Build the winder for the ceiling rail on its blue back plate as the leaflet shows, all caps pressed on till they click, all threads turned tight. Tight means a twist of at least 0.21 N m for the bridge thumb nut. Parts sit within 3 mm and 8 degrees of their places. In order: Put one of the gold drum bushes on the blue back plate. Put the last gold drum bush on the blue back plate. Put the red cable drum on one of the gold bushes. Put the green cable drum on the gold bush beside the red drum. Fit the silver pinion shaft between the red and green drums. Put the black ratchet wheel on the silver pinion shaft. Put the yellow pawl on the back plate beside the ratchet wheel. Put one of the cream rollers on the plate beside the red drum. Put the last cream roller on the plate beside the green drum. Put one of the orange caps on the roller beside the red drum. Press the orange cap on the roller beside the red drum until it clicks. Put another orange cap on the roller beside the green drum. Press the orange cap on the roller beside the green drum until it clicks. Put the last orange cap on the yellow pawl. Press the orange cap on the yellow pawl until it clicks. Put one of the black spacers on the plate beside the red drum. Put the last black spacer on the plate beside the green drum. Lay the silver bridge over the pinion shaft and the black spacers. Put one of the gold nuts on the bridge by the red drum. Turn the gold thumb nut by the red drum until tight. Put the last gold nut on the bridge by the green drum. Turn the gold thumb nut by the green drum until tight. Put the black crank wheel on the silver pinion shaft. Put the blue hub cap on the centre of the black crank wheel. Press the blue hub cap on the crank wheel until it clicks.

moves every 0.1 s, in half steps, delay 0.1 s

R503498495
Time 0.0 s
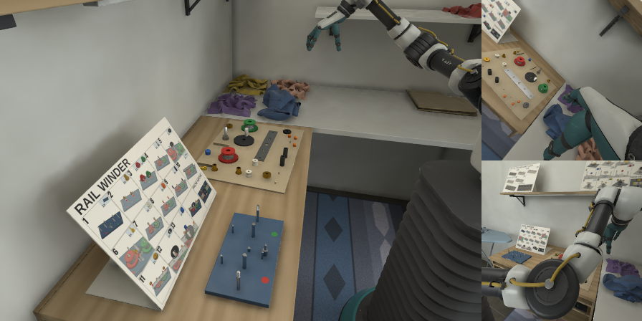C533 R583570570500600500400500506096t515488623i521606624m504606625r487607622l472604602e660562527

hold
Ri501500500r500489501l500498501
Ri502500500m501500500r500458494l502476507
Rm502500500r502437467l506446496
Rm502500500r503451448l507440468
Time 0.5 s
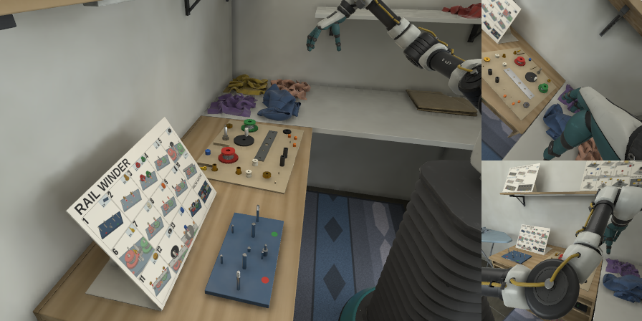C533 R583570570500600500400500506096t515488623i523605624m505606625r488560612l475574609e660562527

Ri501500500l505464455
Rl501491466
Rl500501485
Rr500501495
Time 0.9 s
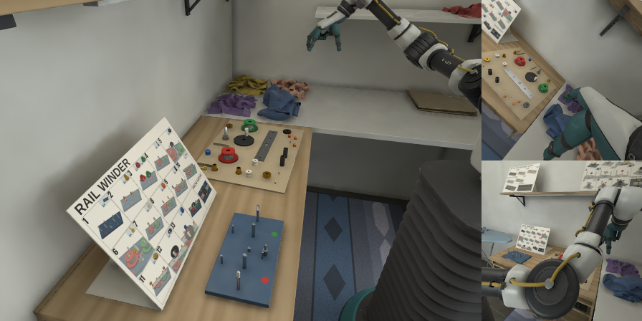C533 R583570570500600500400500506096t515488623i524605624m506606625r490539570l479539562e660562527

R503490495l500500497e492504499
R504476497e478508500
R504458497500500502500e465500498
R501448496e450494495
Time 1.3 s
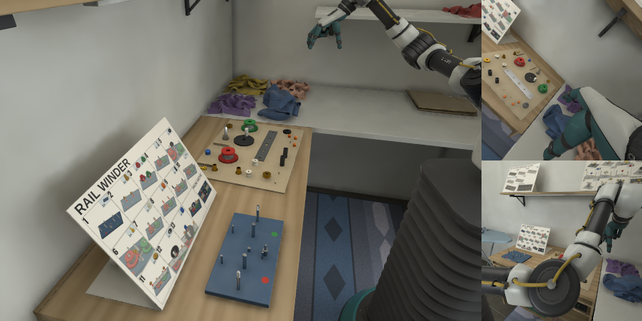C533 R583566570500600500400500506096t515488623i524605624m506606625r490540566l478539559e658563527

R501446496e446486492
R499452494e460476491
R499466496e491466496
R499484496502500498500e508474501
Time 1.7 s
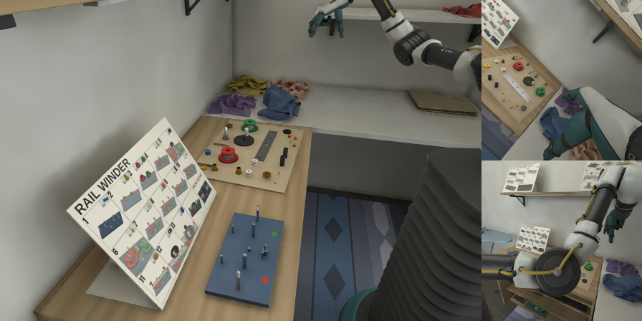C533 R583556570499600500400499506096t515488623i524605624m506606625r490540566l478539559e650559526

hold
hold
hold
hold
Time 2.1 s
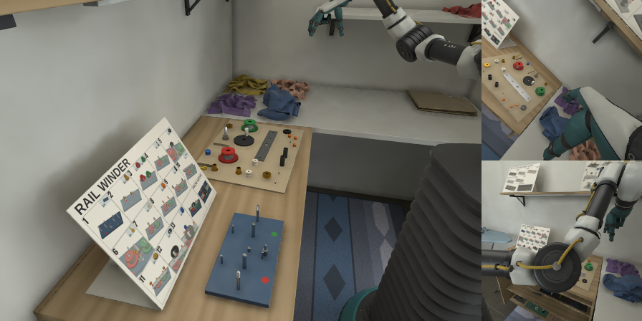C533 R583555570500600500400500506096t515488623i524605624m506606625r490540566l478539559e651556526

hold
B500497507
B500491522
B500484539
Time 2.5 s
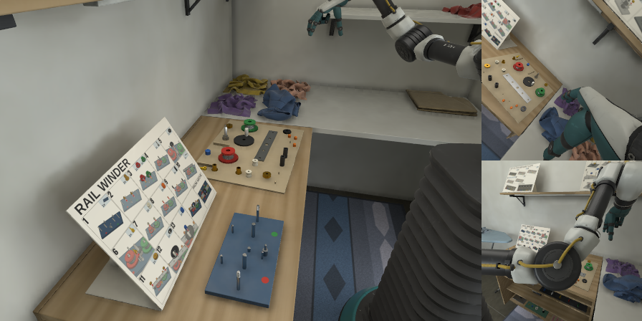C533 R581555569500600500400500504096t515488623i524605624m506606625r490540566l478539559e650556526

B501478553
B501475562
B501474565
B501475562
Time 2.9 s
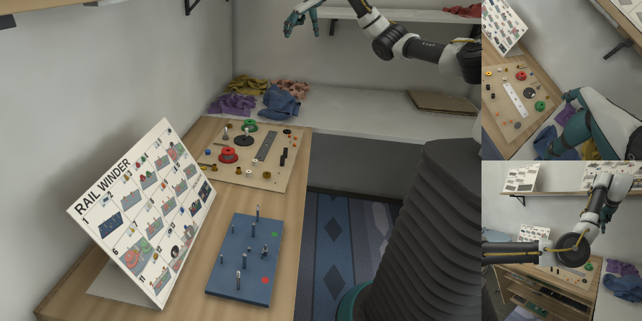C533 R554556563500600500401500488096t515488623i524605624m506606625r490540566l478539559e631556531

B501479553
B501484540
B500492522
hold
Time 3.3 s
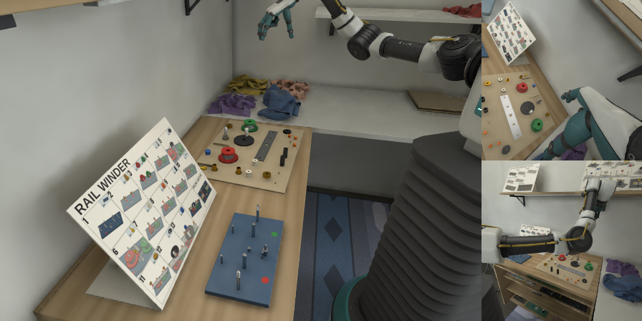C533 R531555553500600500404500474096t515488623i524605624m506606625r490540566l478539559e611556533

B500500501
B500499502
B500498505
B500497506
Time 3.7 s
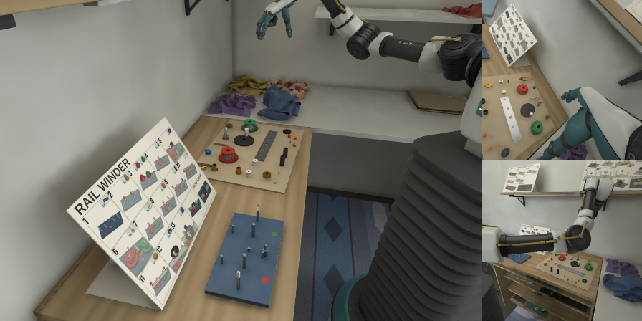C533 R530555551500600500404500473096t515488623i524605624m506606625r490540566l478539559e608556533

B500496508
B500496509
B500496511
B500495512
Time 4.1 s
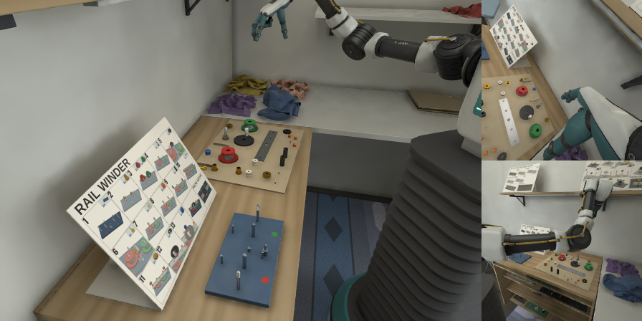C533 R525555550500600500405500470096t515488623i524605624m506606625r490540566l478539559e604556533

B500494514
B500494515
B500494516
B500494516
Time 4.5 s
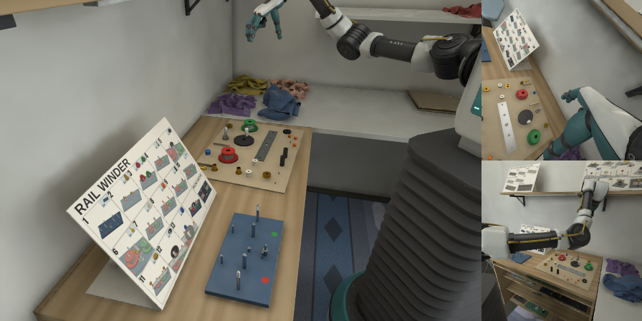C533 R520555547500600500406500466096t515488623i524605624m506606625r490540566l478539559e600556533

B500493516
B500493517
B500493518
B500493518
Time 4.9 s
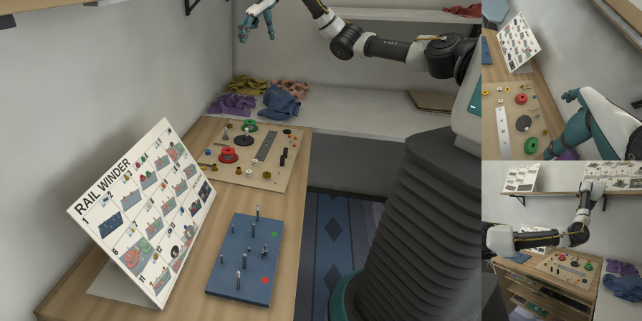C533 R512555541500600500408500461096t515488623i524605624m506606625r490540566l478539559e592556532

B500493517
B500493517
B500493517
B500493516
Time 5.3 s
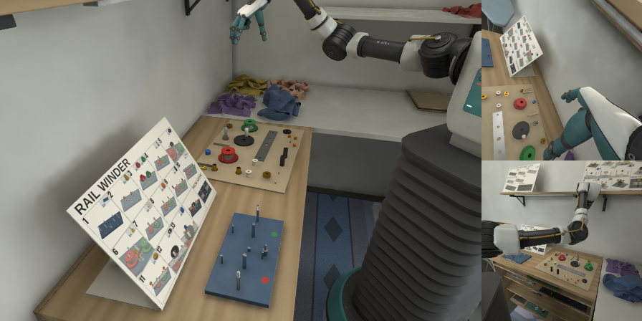C533 R505555536500600500410500457096t515488623i524605624m506606625r490540566l478539559e587556531

B500494515
B500494515
B500495514
B500495513
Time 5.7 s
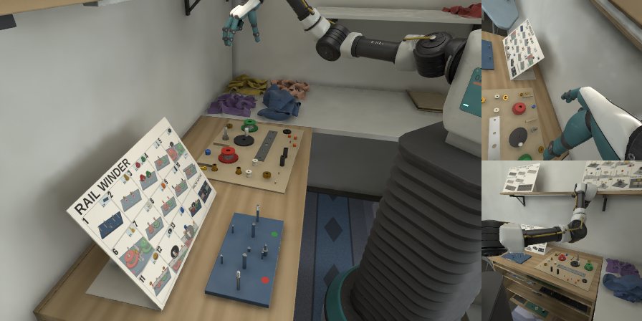C533 R499555531500600500412500452096t515488623i524605624m506606625r490540566l478539559e579556529

B500496511
B500496509
B500497508
B500497507
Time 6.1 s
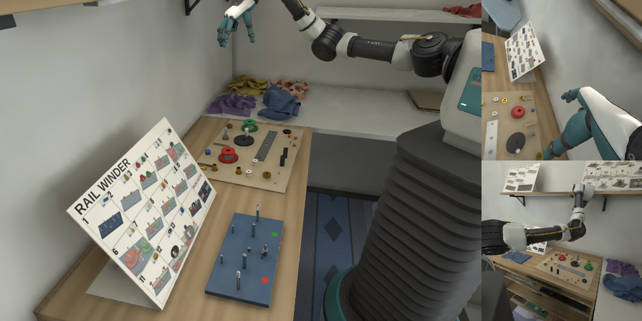C533 R495555528500600500413500450096t515488623i524605624m506606625r490540566l478539559e576556529

B500498505
B500499503
hold
B500499501
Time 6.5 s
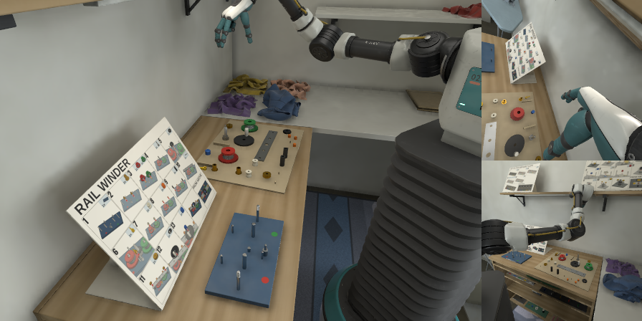C533 R493555526500600500414500449096t515488623i524605624m506606625r490540566l478539559e574556528

B500499502
B500499504
B500498505
B500497506
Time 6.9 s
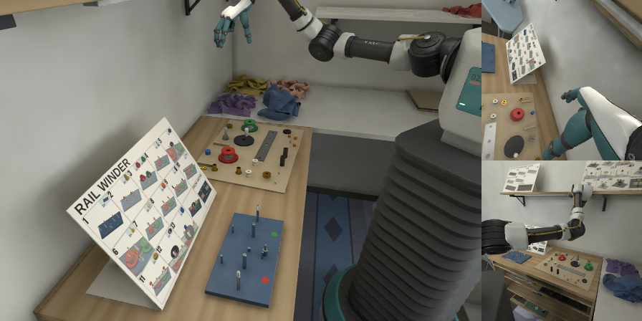C533 R492555525500600500415500448096t515488623i524605624m506606625r490540566l478539559e573556528

B500497507
B500497508
B500497508
B500497508
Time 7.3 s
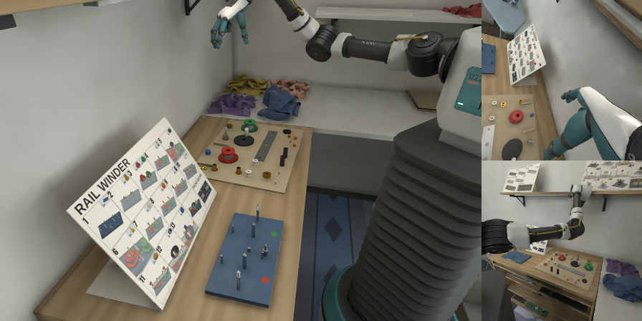C533 R489555522500600500416500446096t515488623i524605624m506606625r490540566l478539559e570556527

B500497507
B500497507
B500498506
B500498504
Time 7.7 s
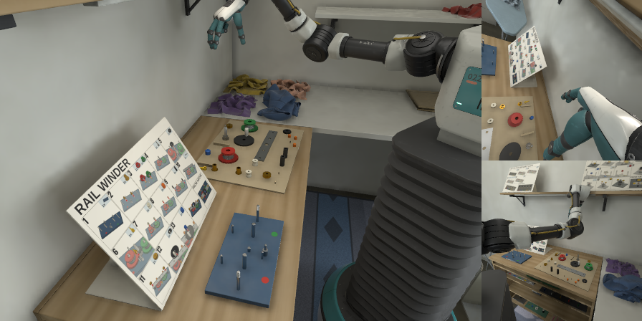C533 R488555520500600500417500444096t515488623i524605624m506606625r490540566l478539559e568556526

B501503491
R504498497 B503507482
B502506486
hold
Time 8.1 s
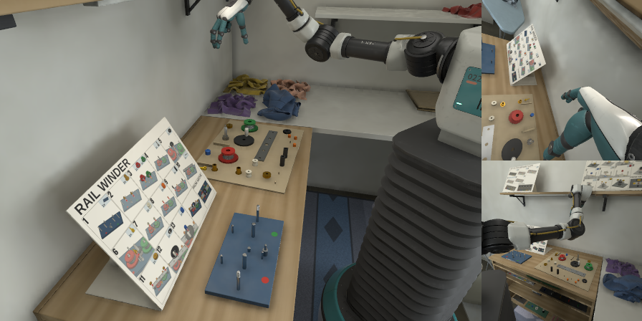C533 R491555524500600500415500447096t515488623i524605624m506606625r490540566l478539559e572556528

R502500502
hold
hold
hold
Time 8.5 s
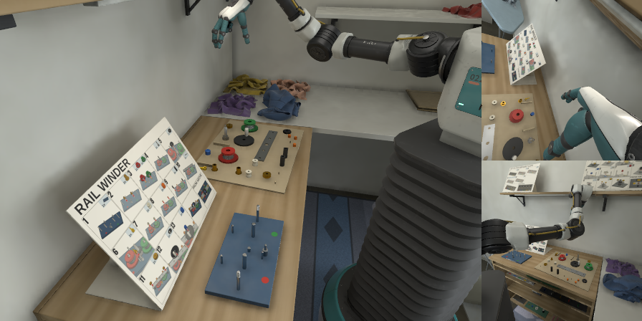C533 R491555525500600500415500447096t515488623i524605624m506606625r490540566l478539559e572556527

hold
hold
hold
hold
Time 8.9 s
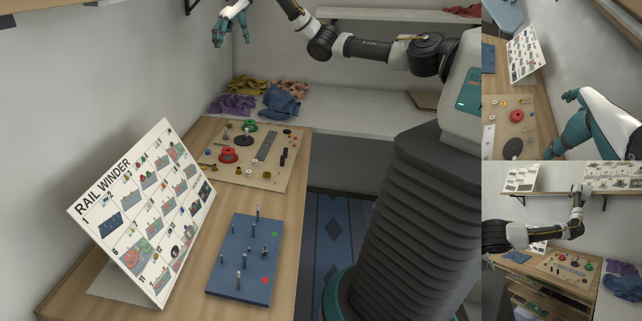C533 R491555524500600500415500447096t515488623i524605624m506606625r490540566l478539559e572556527

hold
hold
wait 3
R504498475t500510501i500486501m500489500
R501500451t500512501i500485501m500488500
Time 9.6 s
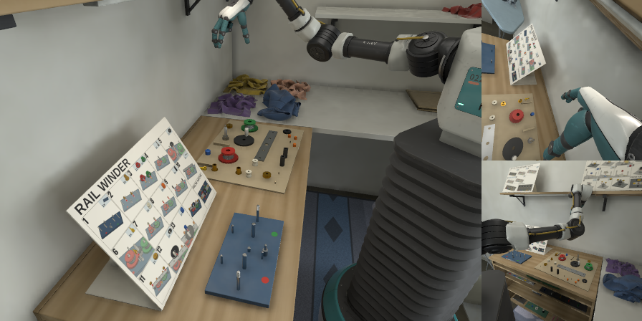C533 R491555524500600500415500447096t515488623i524604625m506606625r490540566l478539559e572556528

R500502423t500514501i500488500m500488500
R498502401t500512500i500489500m500488500
R498504389t500512500i500488500m500488500
R497510387500498500500t500512500i500488500m500488500
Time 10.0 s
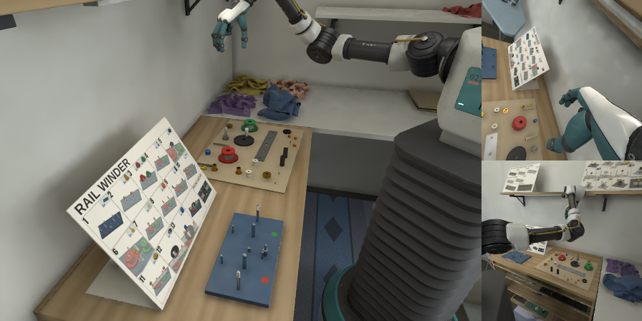C533 R491556507500600500415500447065t515506625i524585626m506588625r490540566l478539559e569561523

R498522391500494500500t500511500i500488500m500488500
R502536398500492500500t500510500i500489500m500488500
R504556412500486500500t500509500i500494500m500489500
R507576430498482500500t500508500i500496500m500495500
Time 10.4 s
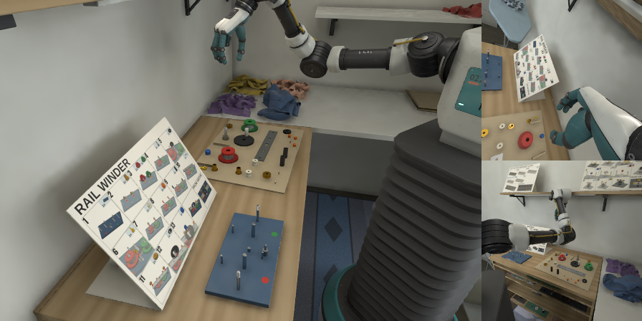C533 R490561487500600501417500445040t515518625i524571626m506574625r490540566l478539559e564568516

R512592453498478500500t500503500m500497500
R514600477500476500500t500501499i500498499m500498499
R515604491500472500500t501509498i499495499m500494498r500501498l501501499
R513604495498472500500t500501500i500501500m501500500r500501500l501500500
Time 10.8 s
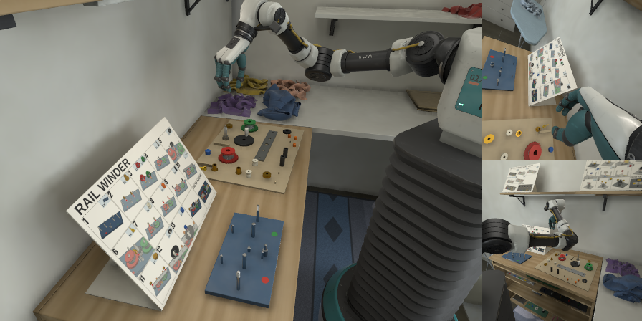C533 R492580477500600501426501433028t515524624i524567625m506568625r490540566l478539559e571572522

R511606496498474500500m500502501r500500501
R512606498498474500500l500500501
R512606498500474500500
R512606498500474500500
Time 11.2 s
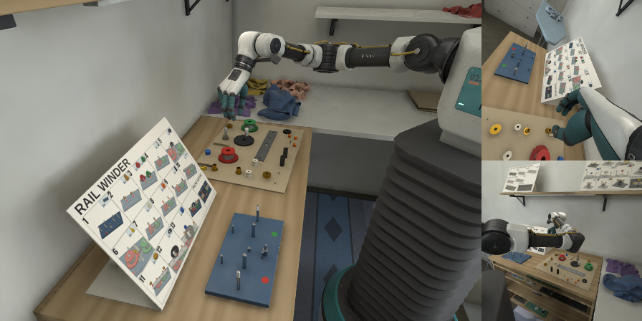C533 R494606476500600500443500418027t515526624i524568625m506568625r490540566l479539560e578572529

R511606496500474500500
R512606498500476500500
R509598496500484502500
R508588497500490502500
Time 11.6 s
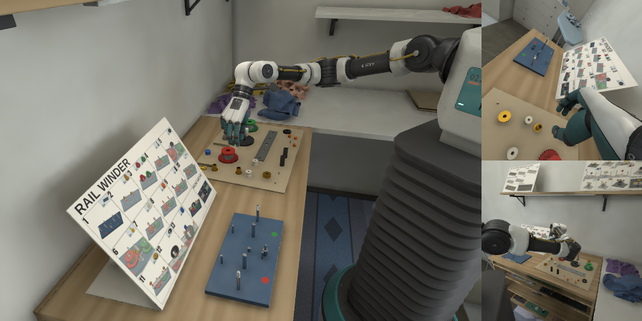C533 R496629475501600500458500409027t515526624i524568625m506568625r490540566l479539560e580587524

R504568499
R502546500
R502522500
hold
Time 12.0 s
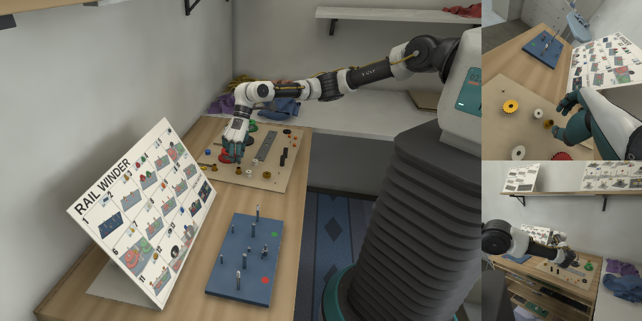C533 R497643475500600500461500408027t515526624i524568625m506568625r490540566l479539560e581594520

hold
hold
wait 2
R504492497
hold
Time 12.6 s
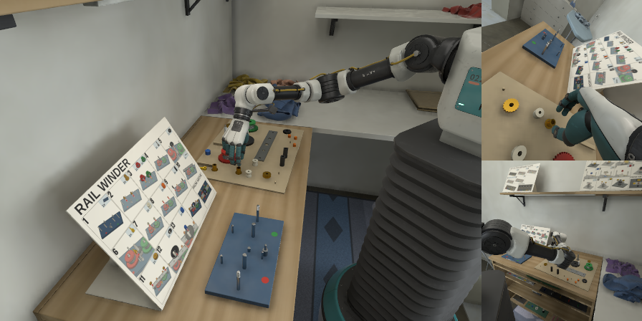C533 R497643475500600500461500408027t515526624i524568625m506568625r490540566l479539560e581594520

hold
hold
R502518502t500502500m500499500
R500538502t500507499i500497500m500497499r500500498l500500499
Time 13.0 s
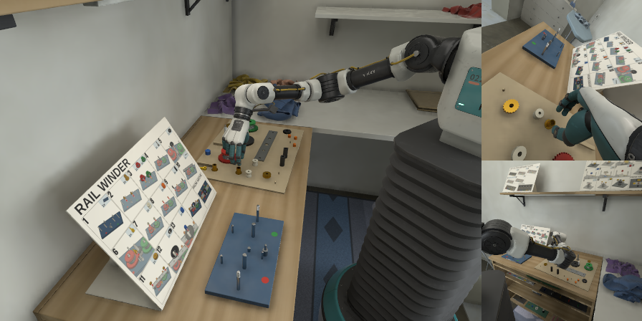C533 R497643475500600500461500408027t515526624i524568625m506568625r490540566l479539560e581594519

R500546500t500503500i500499500m500499500r500500499
R500538500t501507498i500496499m500496499r500500498l500500499
R502522500500500500500t500501500i500499500m500499500r500500501l500500501
Rt500505499i500497499m500497499r500500499l500500499
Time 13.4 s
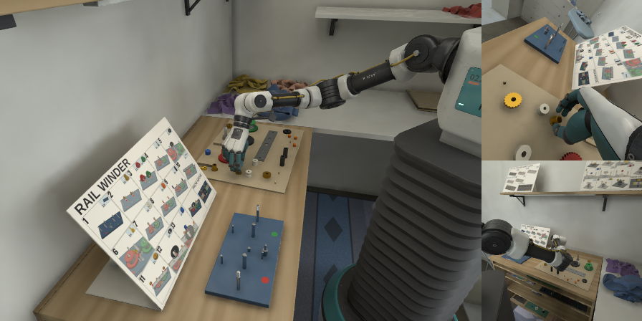C533 R497652476500600500461500408017t516532623i524565625m506565625r490540565l479539559e582599515

R502498500t499496501i500502500m500501500r500500501l500500501
Rt500501500i500499500m500498500r499500500l501500500
Rt501505499i499497500m500496500r500501498l501501498
Rt501511497i499494499m500494498r500500497l501500497
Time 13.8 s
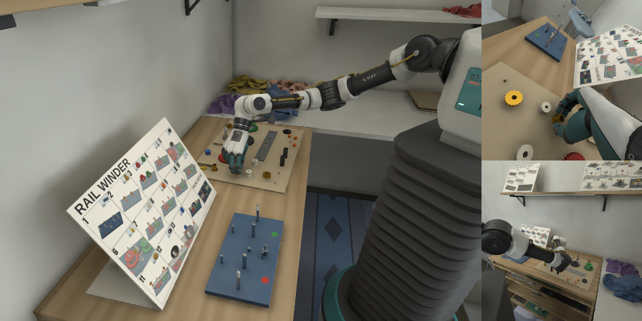C533 R496653476500600500461500408017t515532624i524564625m506563625r490540565l479539559e581599515

Rt500501501i500497501m500496501r500500501l500500501
Rt499496502i501502501m500501501
Rt500501500i500500499m500499500r500500501l500500501
Rt501508497i499497498m500497498r500500497l500500497
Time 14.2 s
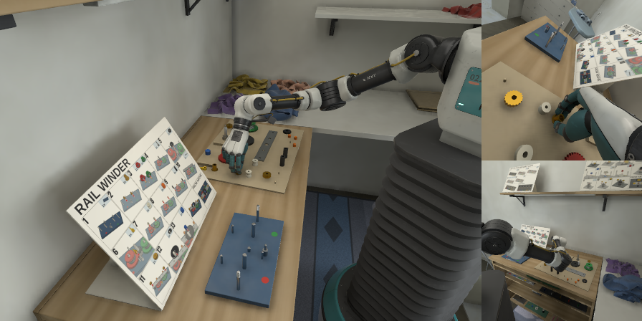C533 R496653476500600500461500408013t515533624i524562625m506561625r490540565l479539559e581599515

Rt500508498i500496499m500495499l501500497
R502492500t500504499i500497500m500496499r500500497
R502474500t500504499i500497500m500496499r500500497l501501498
R502452498t500507498i499496499m500496498l500500498
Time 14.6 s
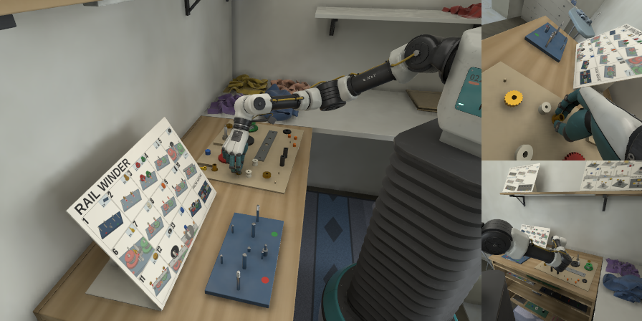C533 R496652476500600500461500408009t516536624i524561625m506559625r490540562l479539556e581598516

R502426500t500508498r500500497l500500498
R504412499m500495498r500501497l500500498
R504420499l500501498
R502442498t501509497r500501498l500501498
